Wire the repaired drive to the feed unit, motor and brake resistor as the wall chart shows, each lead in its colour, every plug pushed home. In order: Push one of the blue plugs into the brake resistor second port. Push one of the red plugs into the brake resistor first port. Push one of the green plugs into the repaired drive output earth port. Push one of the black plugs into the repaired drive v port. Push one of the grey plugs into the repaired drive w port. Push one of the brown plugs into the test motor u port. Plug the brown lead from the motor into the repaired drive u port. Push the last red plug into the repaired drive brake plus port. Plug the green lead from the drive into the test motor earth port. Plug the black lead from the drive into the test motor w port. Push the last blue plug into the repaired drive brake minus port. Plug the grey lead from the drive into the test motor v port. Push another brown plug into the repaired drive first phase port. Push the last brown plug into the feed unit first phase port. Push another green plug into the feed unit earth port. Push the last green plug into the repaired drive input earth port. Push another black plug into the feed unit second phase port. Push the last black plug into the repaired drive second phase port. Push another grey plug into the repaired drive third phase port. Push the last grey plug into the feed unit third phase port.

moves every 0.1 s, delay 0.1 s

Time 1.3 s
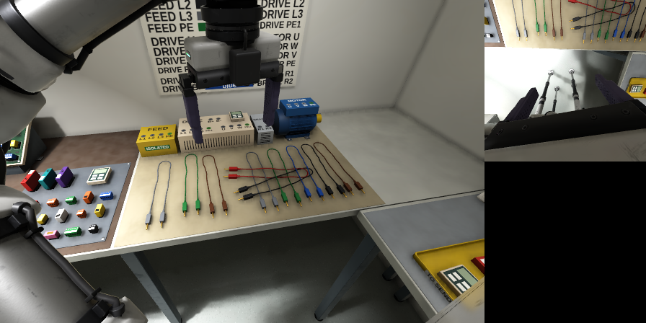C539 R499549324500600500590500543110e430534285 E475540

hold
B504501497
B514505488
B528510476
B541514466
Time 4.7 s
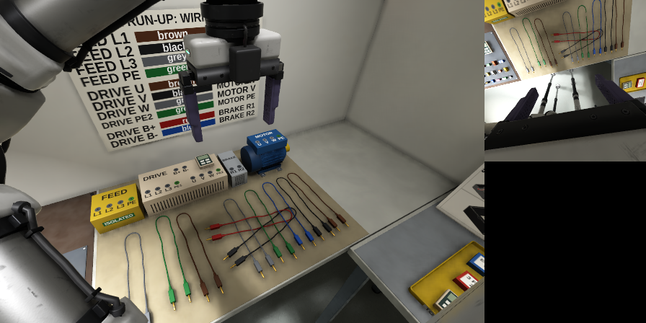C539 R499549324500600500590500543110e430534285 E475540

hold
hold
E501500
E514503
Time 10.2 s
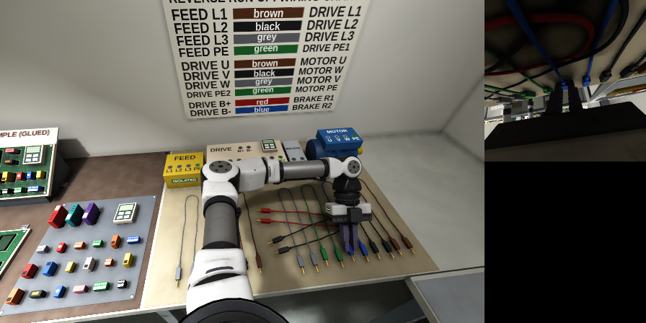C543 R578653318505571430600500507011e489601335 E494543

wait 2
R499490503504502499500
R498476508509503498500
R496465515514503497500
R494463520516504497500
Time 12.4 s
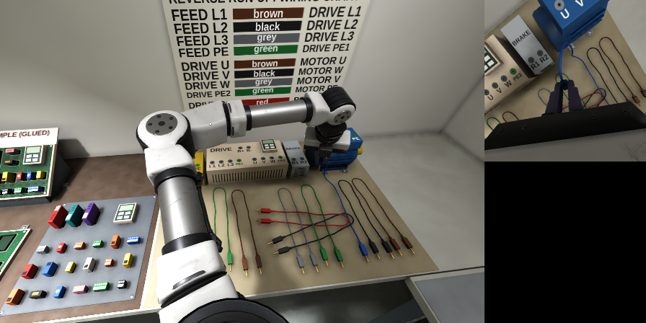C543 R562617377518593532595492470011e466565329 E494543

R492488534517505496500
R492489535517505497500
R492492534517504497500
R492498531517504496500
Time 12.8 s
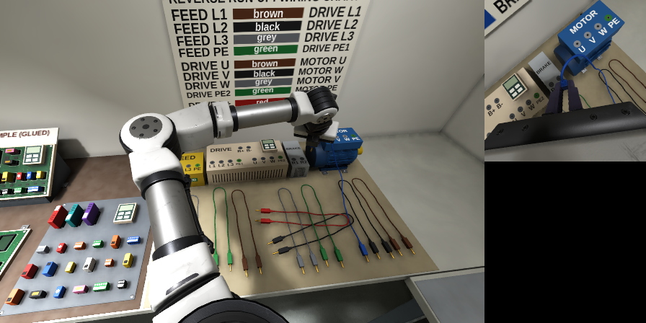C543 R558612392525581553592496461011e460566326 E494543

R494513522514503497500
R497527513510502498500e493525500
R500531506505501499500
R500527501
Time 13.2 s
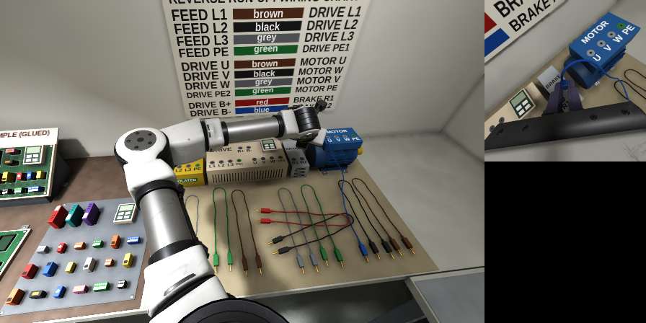C543 R556621399530571564591499458011e456575325 E494543

R500516499
hold
R500501500500500500500
hold
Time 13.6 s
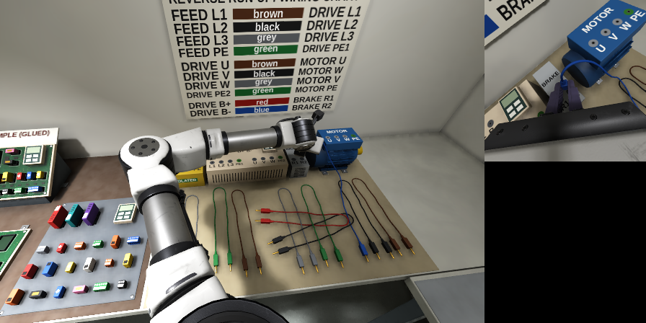C543 R556625399530571564591499458011e456577326 E494543

R500500500
hold
R500500500
R500505500
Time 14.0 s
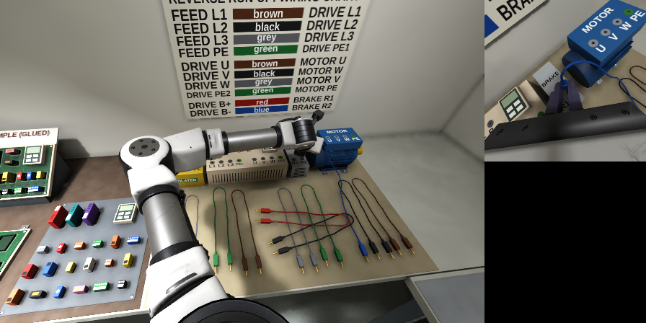C543 R556625399530571564591499458011e456577326 E494543

R501510500
R502512500499500500500
R502511499
R501507499
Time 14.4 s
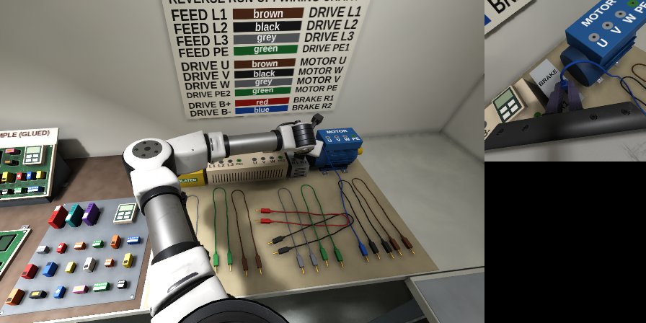C543 R557630399530572563591499458011e457579326 E494543

R500504500
R500504500
R500505500
R500506500
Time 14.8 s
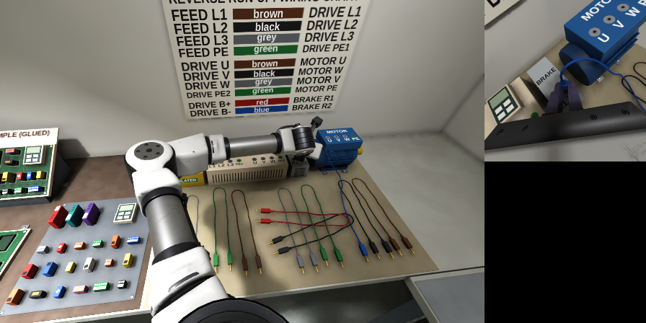C543 R557632399530572563591499458011e457580326 E494543

R500507500
hold
hold
hold
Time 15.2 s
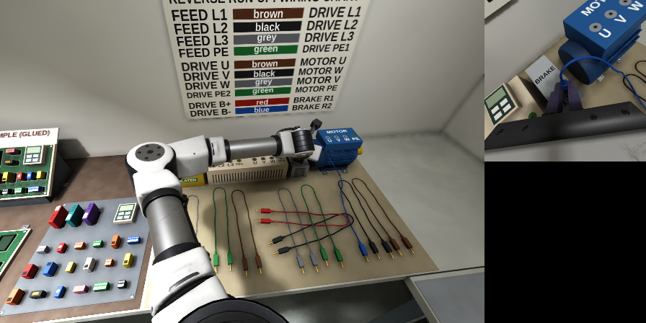C543 R557633399530571563591499458011e457581326 E494543

R501507501499500500500
R501512501
R501513501499500500500
R501514502
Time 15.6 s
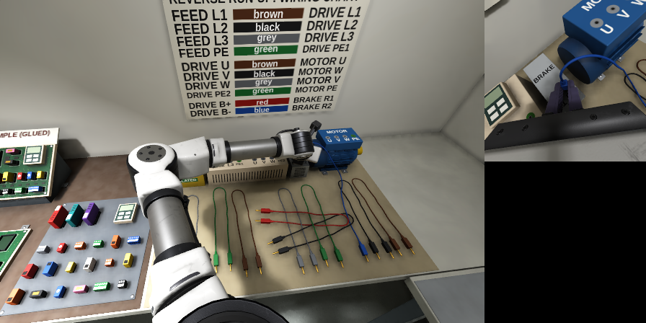C543 R557635399530572563591499458011e457582327 E494543

R501515502498500501500
R501513502
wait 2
R501509501
R501505501499500500500
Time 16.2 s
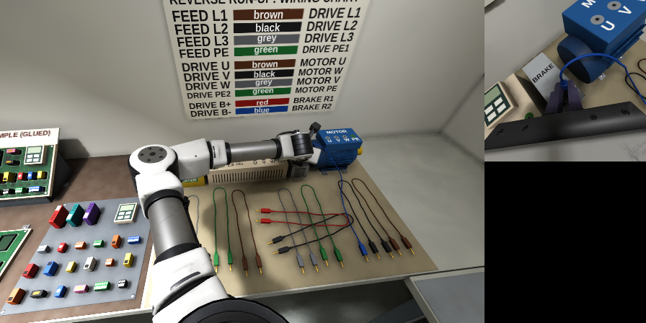C543 R557636399530571563591499458011e458583327 E494543

R501501500
R500499500500500500500
R501498500
hold
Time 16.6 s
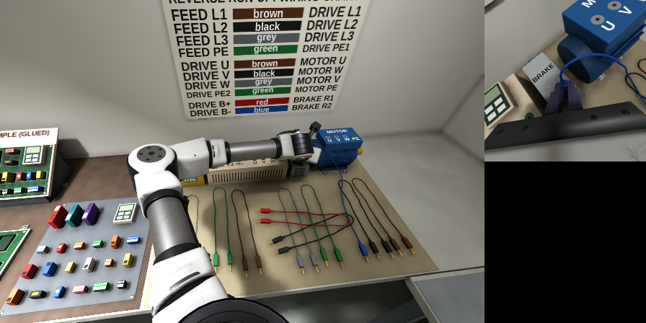C543 R557636398530572563591499458011e457582326 E494543

hold
R500498500500501499510
R500498500500501499509
R500498500501500500500
hold
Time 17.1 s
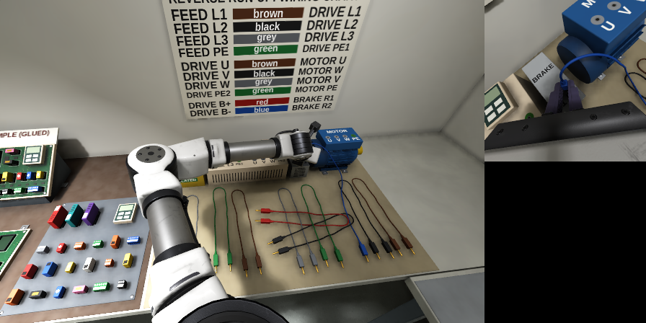C543 R557635399531572563591498458021e457582326 E494543

R498496495
R493486487
R489479480498501501500
R488478476495503503500e485482490
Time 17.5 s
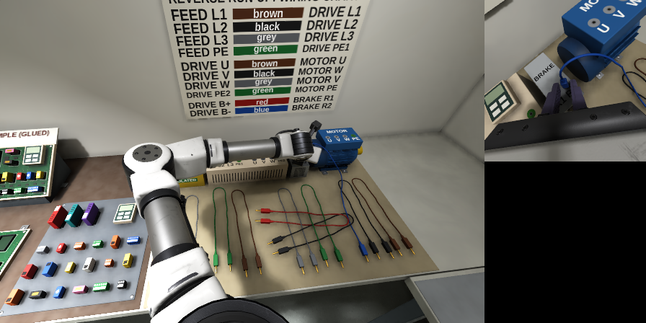C543 R555631395530571563591499458020e453578324 E494543

R486483477492505506506
R487490479489507509500
R488495481488508510500
R490498484488509510500
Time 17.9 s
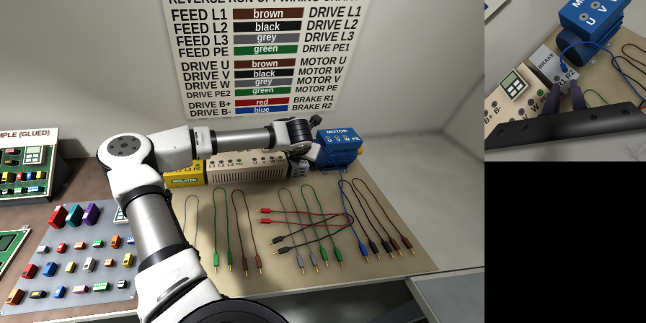C543 R550625385527582551587502450026e451569321 E494543

R490500485487509510500
R490500486487508510500
R491500486488508510500
R491502486488509511500
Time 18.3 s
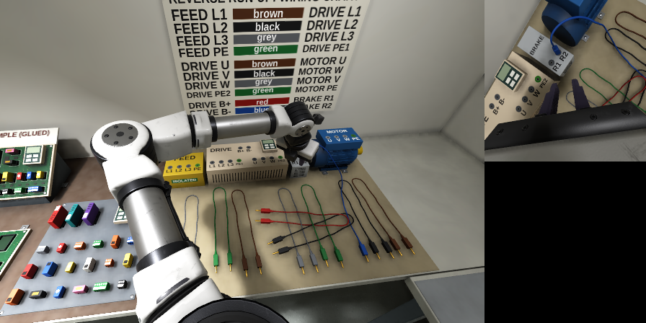C543 R545625378520593532579504439026e453564322 E494543

R491503487488509511500
R491504486488508511500
R490506486489508511500
R490508486489508512500
